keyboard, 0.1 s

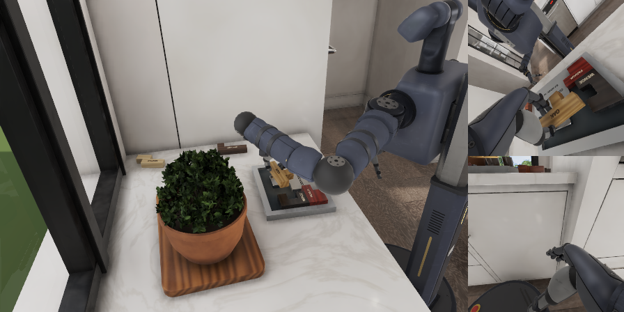R 521 937 1276, -14 81 -57, -97 1 24, 96, tips 15 -12 123, 21 106 124, 4 106 125, -13 107 122, -28 104 102. L 98 669 984, -7 98 20, -96 0 -29, 24, tips 15 -26 125, 24 -66 125, 7 -66 125, -10 -43 56, -22 -42 51. Base. Camera 1649, -3 53 85, 100 6 0

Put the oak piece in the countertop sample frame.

L> d8 f4 s4 e2 x15 thumb 1 -2 0 index -1 1 0 middle 0 1 0
